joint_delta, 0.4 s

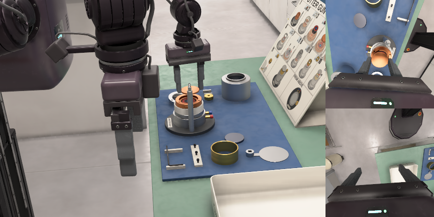R joints 14 136 -16 115 -72 41 109, 335 -466 315, 0 0 -100, 0 100 0, 110. L joints 108 40 -115 117 -72 6 -93, 415 153 126, 1 0 -100, -98 -21 -1, 49. Torso joints 786. Base. Camera 426 -1080 672, -6 89 -44, 100 4 -7

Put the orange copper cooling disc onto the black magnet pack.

R502500499501500500500500 L482501491507512479505490 B500500500
